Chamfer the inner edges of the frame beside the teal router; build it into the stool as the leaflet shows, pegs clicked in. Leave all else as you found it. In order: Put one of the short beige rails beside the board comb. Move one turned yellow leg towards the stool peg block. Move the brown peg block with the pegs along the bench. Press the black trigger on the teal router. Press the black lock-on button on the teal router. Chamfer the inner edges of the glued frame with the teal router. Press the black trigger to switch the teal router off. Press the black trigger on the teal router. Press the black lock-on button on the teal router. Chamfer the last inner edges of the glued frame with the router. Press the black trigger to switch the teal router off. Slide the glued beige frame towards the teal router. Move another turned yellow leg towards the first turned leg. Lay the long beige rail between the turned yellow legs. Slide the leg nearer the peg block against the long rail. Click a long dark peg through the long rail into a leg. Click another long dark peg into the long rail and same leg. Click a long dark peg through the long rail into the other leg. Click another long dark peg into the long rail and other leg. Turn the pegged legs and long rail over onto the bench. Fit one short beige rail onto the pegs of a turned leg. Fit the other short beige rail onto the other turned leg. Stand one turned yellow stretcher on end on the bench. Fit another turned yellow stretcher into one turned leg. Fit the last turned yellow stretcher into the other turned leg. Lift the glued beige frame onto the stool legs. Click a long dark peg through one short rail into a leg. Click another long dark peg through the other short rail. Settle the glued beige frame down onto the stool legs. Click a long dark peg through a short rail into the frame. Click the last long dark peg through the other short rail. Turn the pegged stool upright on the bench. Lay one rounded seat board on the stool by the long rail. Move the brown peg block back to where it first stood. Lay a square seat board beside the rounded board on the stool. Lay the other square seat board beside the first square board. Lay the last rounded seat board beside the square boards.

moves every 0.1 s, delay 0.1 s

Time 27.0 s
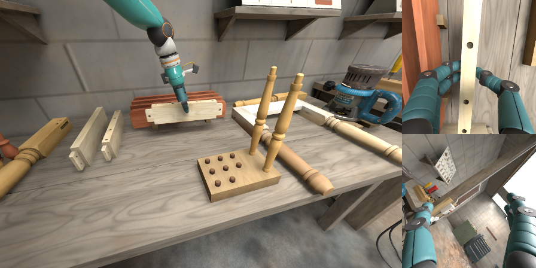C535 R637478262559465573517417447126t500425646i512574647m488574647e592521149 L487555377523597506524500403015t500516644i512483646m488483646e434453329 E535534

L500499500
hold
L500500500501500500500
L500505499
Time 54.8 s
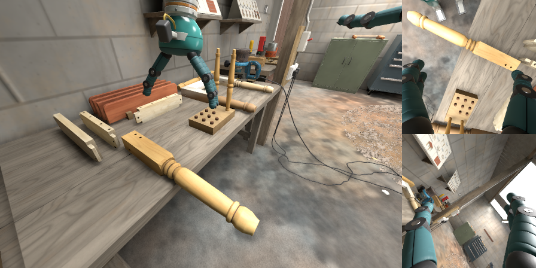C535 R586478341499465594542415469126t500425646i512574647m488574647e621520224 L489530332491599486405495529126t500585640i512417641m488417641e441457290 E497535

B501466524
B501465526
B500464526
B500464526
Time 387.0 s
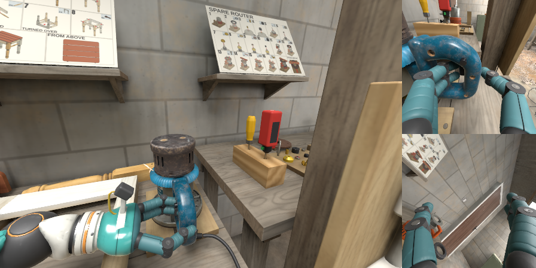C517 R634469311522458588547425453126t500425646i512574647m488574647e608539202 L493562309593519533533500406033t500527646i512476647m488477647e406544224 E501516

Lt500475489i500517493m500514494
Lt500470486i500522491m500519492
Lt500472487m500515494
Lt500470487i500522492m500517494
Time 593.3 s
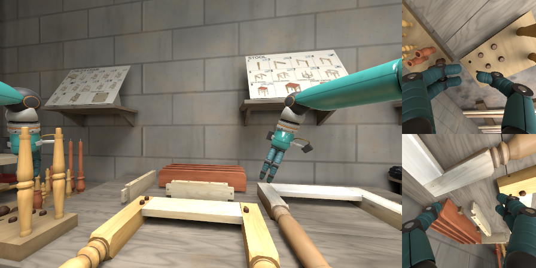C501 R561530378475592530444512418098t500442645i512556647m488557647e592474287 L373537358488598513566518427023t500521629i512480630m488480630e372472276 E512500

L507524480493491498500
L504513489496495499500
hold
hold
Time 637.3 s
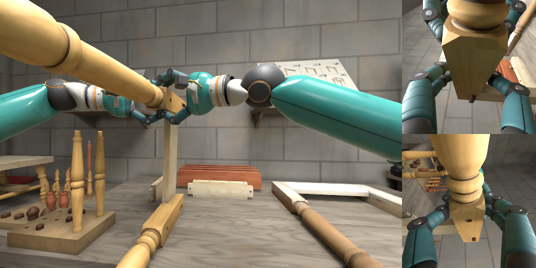C500 R479475342414494551506400498046t500466645i512528647m488529647e591508284 L475476356594500535499600501046t500533645i512470646m488470647e391517280 E508500

Lt500502500i500497500m500497500
Lt500502499i500496500m500496500
Lt500507500i500491500m500491500
Lt500513500i500487500m500488500
Lt500509500
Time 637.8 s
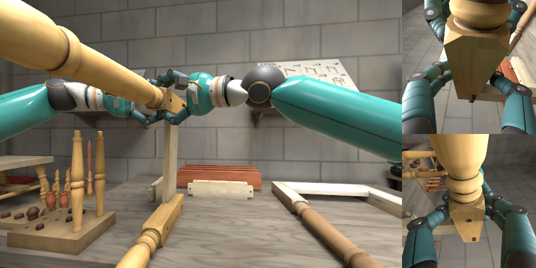C500 R479475342414494551506400498046t500466645i512528647m488529647e591508284 L475476356594500535500600501056t500538645i512466647m488465647e391517280 E508500

R500499499500500500500 Lt500504500
hold
hold
hold
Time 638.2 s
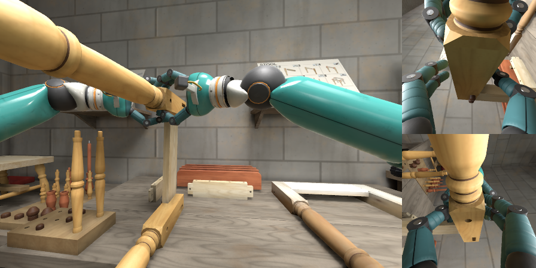C500 R479475342414493551506400498046t500466645i512528647m488528647e591509283 L475476356594500535499600500074t500546646i512455647m488456647e391517280 E508500

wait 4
L495500497
L485500494
L478499491
L475499490
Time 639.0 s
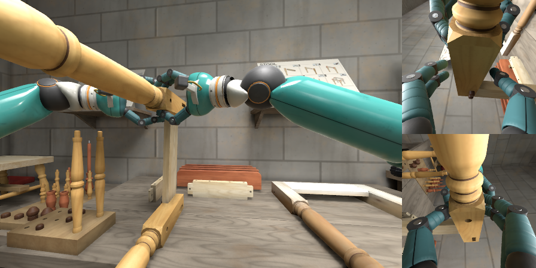C500 R479475342414493551506400498046t500466645i512528647m488528647e591509283 L471477354594500535499600500074t500546646i512455647m488456647e390517278 E508500

L477500491
L482500493
L488500496
L495500498
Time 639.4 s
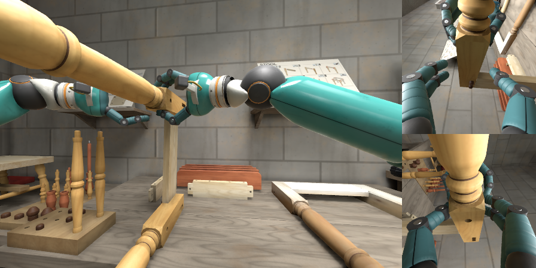C500 R479475342414493551506400498046t500466645i512528647m488528647e591509283 L462476351594500535499600500074t500546646i512455647m488456647e386518272 E508500

hold
hold
R501496500 L490494497
R502492500 L479488494
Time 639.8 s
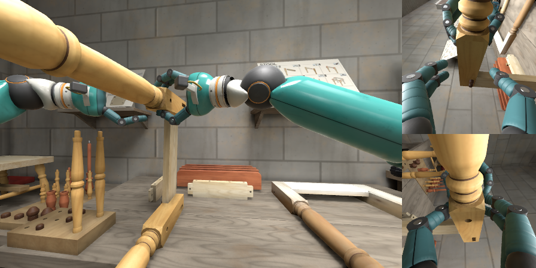C500 R479475342414493551506400498046t500466645i512528647m488528647e591509283 L461476350594500535499600500074t500546646i512455647m488456647e385518272 E508500

R512491499 L469484492
R523492498 L463481490
R535495499500500499500 L461480490
R543495499t500534488i500477493m500478493 L462480490e487487491
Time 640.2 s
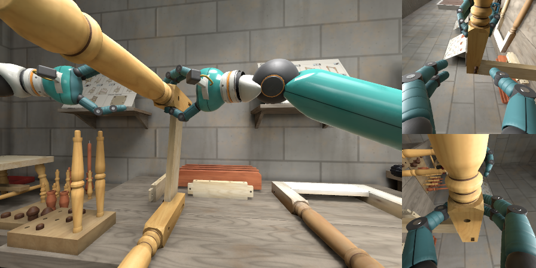C500 R485473342414494551507400499046t500464645i512527646m488526646e596506282 L446469347594501535499600500074t500546646i512455647m488456647e381515268 E508500

R547496500501500498500e548463480 L468483491e489489493
R545498499501499498500e546454478 L477487493500500499500e493492496
R542498499500499498500e540447476 L488493497
R540499500e533438475 L496498499500500500500
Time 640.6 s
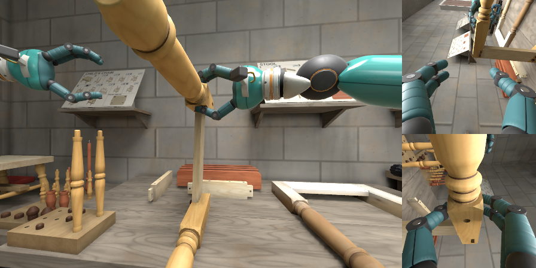C500 R505472341414496550505400499046t500464645i512526646m488526646e615491274 L433462344594500535500600500074t500546646i512455647m488456647e376510265 E508500

R542499500e524433474
R546498500500501498500
R548498499
R547498500
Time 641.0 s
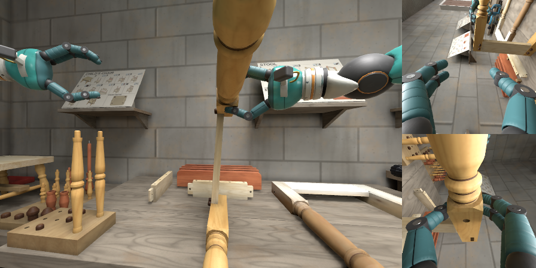C500 R524472341414497551504400500046t500463645i512526646m488526646e627466262 L433462343594500535500600500074t500546646i512455647m488456647e376510265 E508500

R545498500500500498500
R544497499
R543498499501500498500
R543499500501500497500i500479493m500480494
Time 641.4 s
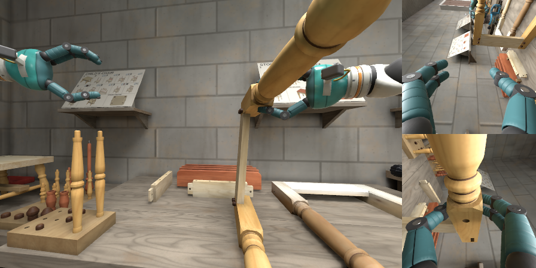C500 R544472340414498551503400500046t500463645i512526646m488526646e632455250 L433462343594500535500600500074t500546646i512455647m488456647e376510265 E508500

R532503500
R514507500
R490507502500500494500
R469503505499500488500
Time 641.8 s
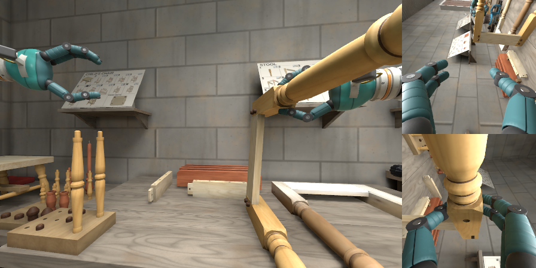C500 R554473340414499550501400500046t500464645i512526646m488526646e634454245 L433462343594500535500600500074t500546646i512455647m488456647e376510265 E508500

R457502506498501484500
R456504507498501484500
R456507508498501484500
R457510509497502483500
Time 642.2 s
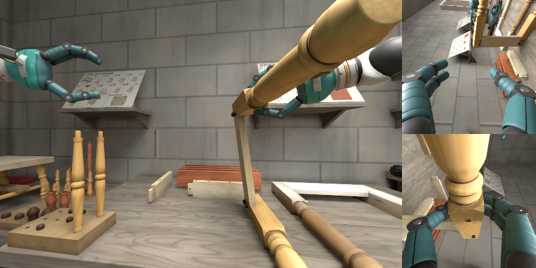C500 R535474342414517549481402501046t500465645i512528646m488528646e629449253 L433462343594500535500600500074t500546646i512455647m488456647e376510265 E508500

R458513510497502483500i500476493m500476493
R458515510498502483500
R460519509497502483500
R461521509497502483500
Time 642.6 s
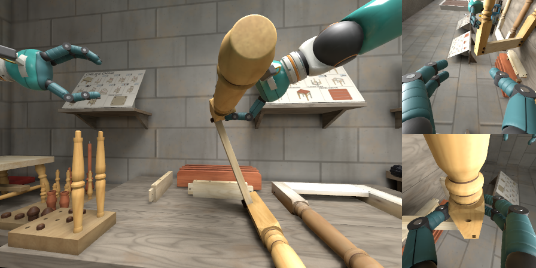C500 R514479345421537549460409504046t500466645i512529646m488529646e614435266 L433462343594500535500600500074t500546646i512455647m488456647e376510265 E508500

R463524509497502483500
R464526508497502483500
R463525507498501483500
R464526505498501483500
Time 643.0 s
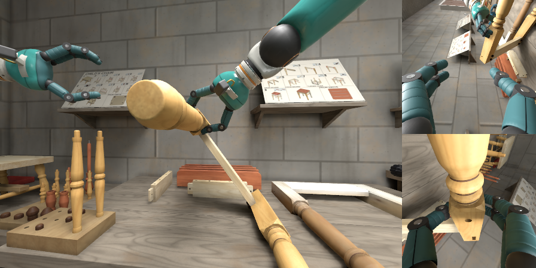C500 R496489348432556548440420507046t500466645i512529646m488529646e587421275 L433462343594500535500600500074t500546646i512455647m488456647e376510265 E508500

R467530505498501482500
R471534505498501482500
R475535505498501483500
R475534504498501484500
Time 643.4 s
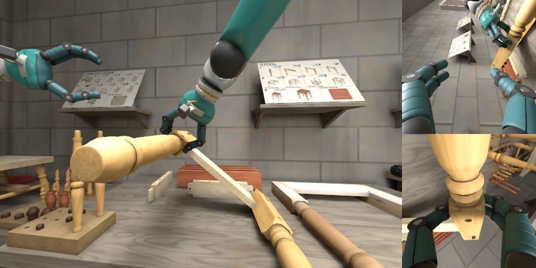C500 R482505350449573545422439510046t500466645i512529646m488529646e553416277 L433462343594500535500600500074t500546646i512455647m488456647e376510265 E508500

R478533502499501485500
R482533501500500485500
R485534501500500486500
R486538500500501485500
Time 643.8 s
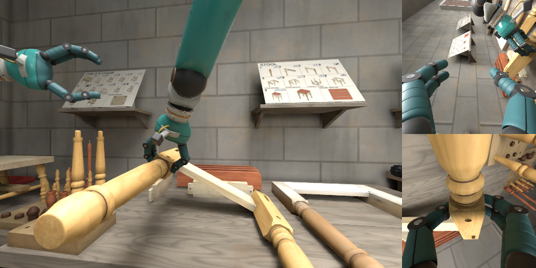C500 R473521351467584544410458511046t500466645i512529646m488529646e526424275 L433462343594500535500600500074t500546646i512455647m488456647e376510265 E508500

R487541500500501484500
R489543500500500484500
R492540501500500486500
R496532500500501489500
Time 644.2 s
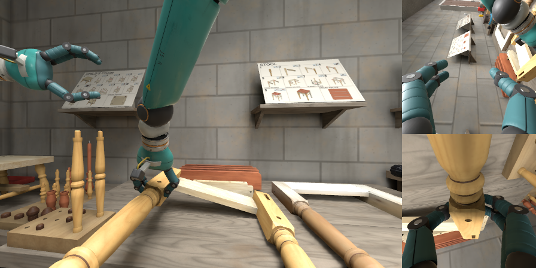C500 R468541351487589543403481512046t500466645i512529646m488529647e514441278 L433462343594500535500600500074t500546646i512455647m488456647e376510265 E508500

R498522500500501491500
R499516500500500493500
R499514500500500494500
R499514500500500494500
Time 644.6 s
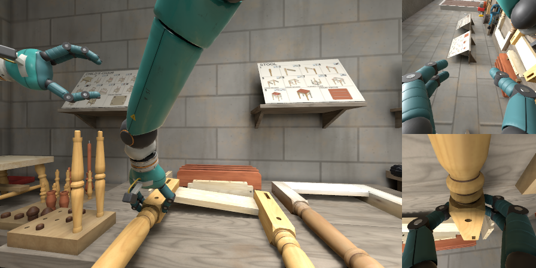C500 R467551351498590543401492512046t500466645i512529646m488529647e510455280 L433462343594500535500600500074t500546646i512455647m488456647e376510265 E508500

R499513500500500495500
R499510500501500496500
R499506500501500497500
R500502500500501498500
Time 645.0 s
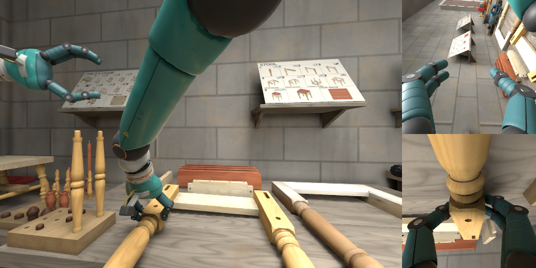C500 R467557351504590543401499512046t500466645i512529646m488529647e509464280 L433462343594500535500600500074t500546646i512455647m488456647e376510265 E508500

hold
hold
R500500499t500529489i500477493m500477493
Rt500514497i500489498m500489498
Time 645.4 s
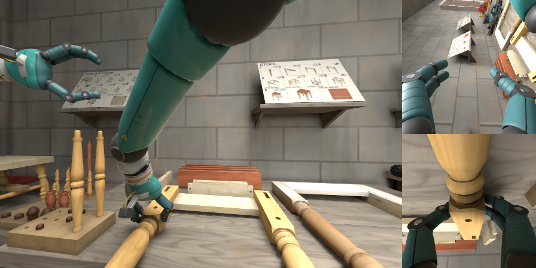C500 R467558352505590543401499513046t500466645i512529646m488529647e509466280 L433462343594500535500600500074t500546646i512455647m488456647e376510265 E508500

Rt500499500i500501500m500501500
Rt500498500i500502500m500502500
Rt500497500i500503500m500502500
Rt500497500i500503500m500503500
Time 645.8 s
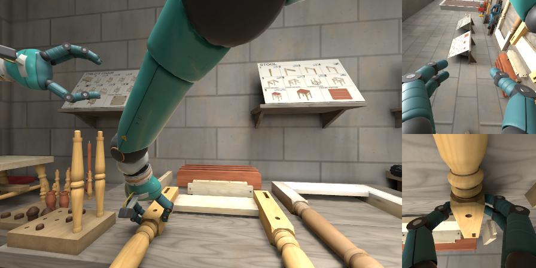C500 R467557352505590543401500513051t500464645i512532647m488532647e509466280 L433462343594500535500600500074t500546646i512455647m488456647e376510265 E508500

Rt500491500i500510500m500511500
Rt500490500i500512500m500514499
Rt500493500m500510500
hold
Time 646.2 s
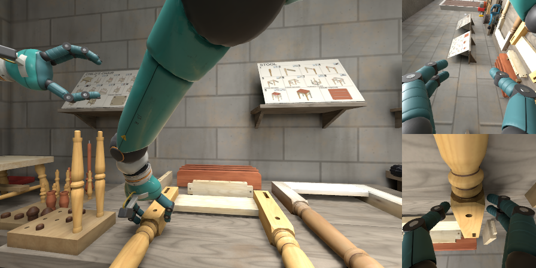C500 R467558352506590543401500513069t500455645i512541647m488542647e509466280 L433462343594500535500600500074t500546646i512455647m488456647e376510265 E508500

R500500500m500501500
hold
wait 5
R500493500e505494503
R500483500e509486505
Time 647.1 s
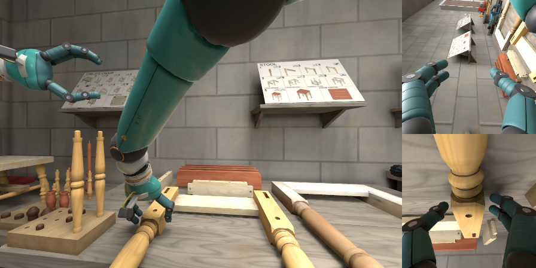C500 R467557352506590543401500513073t500454645i512544647m488545647e509466280 L433462343594500535500600500074t500546646i512455647m488456647e376510265 E508500

R500475499e508479503
R500472496e510475503
R499471493e510475502
R499473491e507476500
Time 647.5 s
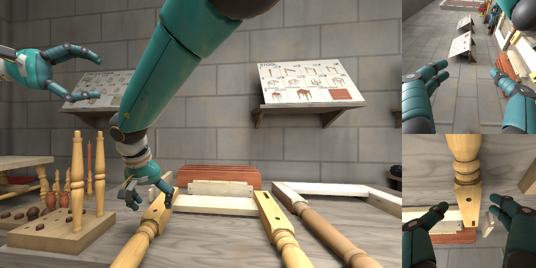C500 R467546351505590544401500513073t500454645i512544647m488545647e512458282 L433462343594500535500600500074t500546646i512455647m488456647e376509265 E508500

R499482494
R500492498
hold
hold
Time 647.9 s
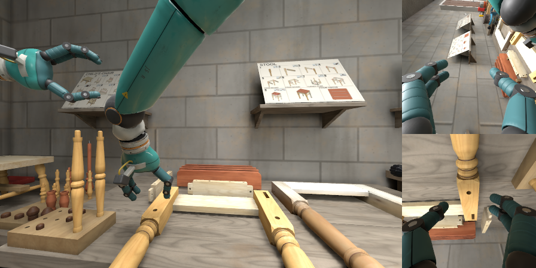C500 R467539348506590543401500513073t500454645i512544647m488545647e514450282 L433462343594500535500600500074t500546646i512455647m488456647e376510265 E508500

hold
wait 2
R500501501
hold
hold
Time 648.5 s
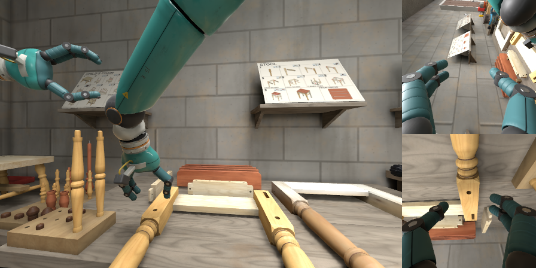C500 R467539349506590543401500513073t500454645i512544647m488545647e515451282 L433462343594500535500600500074t500546646i512455647m488456647e376510265 E508500

R495498504498497506500 Lt500499500i500502500m500501500
R491494509497494513500 Lt500490500i500510500m500510500
R489490513497493520500 Lt500488500i500512500m500512500
R488486515498491524500 Lt500488500i500511500m500512500
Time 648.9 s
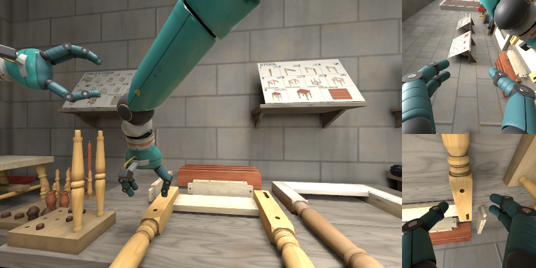C500 R464538351491591541401487508074t500454645i512544647m488545647e519450284 L433462343594500535500600500064t500542646i512460647m488460647e376510265 E508500

R490483516500491525500 Lt500496499i500503499m500503499
R493481516503493526500 Lt500487497i500511498m500511498
R499479516506495526500 Lt500496499i500503499m500503499
R506479514509497526500 Lt500489498i500508499m500508499
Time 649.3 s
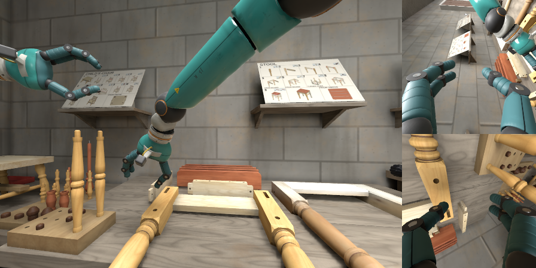C500 R459529359453579540413450496074t500454645i512544647m488545647e536450292 L433462343594500535500600500041t500529644i512470646m488471646e376510265 E508500

R514484508510500523500 Lt500504501i500497501m500497501
R521489503510503519500e504478494 Li500497501
R524495499509505514500e497481493
R524501498507507509500e496488495 Lt500503501
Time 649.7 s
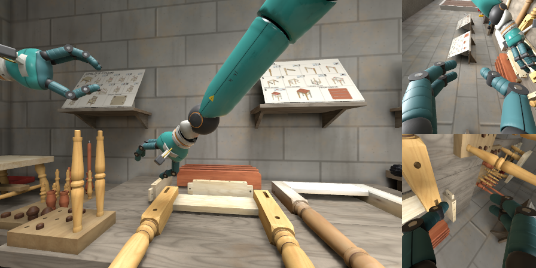C500 R466522363433553552433427488074t500454645i512544647m488545647e545444293 L433462343594500535500600500043t500530645i512470646m488470646e376509265 E508500

R514501498504505504500
R504502499
hold
hold
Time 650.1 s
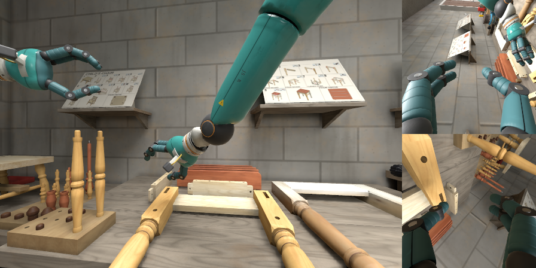C500 R471523362433547558436424488074t500454645i512544647m488545647e544440291 L433462343594500535500600500046t500532646i512469646m488469647e376510265 E508500

hold
hold
hold
L499500501
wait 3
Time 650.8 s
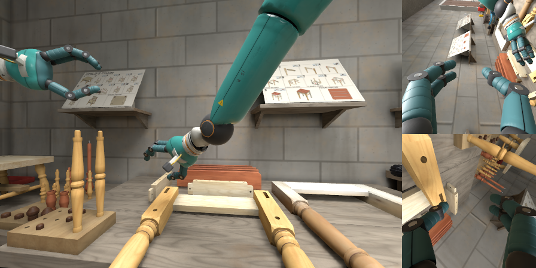C500 R470523362433547558436424488074t500454645i512544647m488545647e544440291 L433462344594500535500600500046t500532646i512469646m488469647e376510265 E508500

B500496499
B500490497
B499483496
B499476494
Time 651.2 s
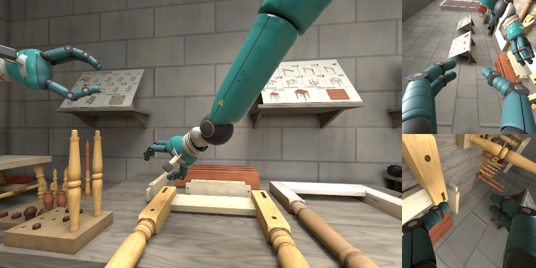C500 R470523362434547558436424488074t500454645i512544647m488545647e543440291 L433462344594500535500600500046t500532646i512469646m488469647e375509265 E508500

B499471492
B499469492
B499468492
B498469492
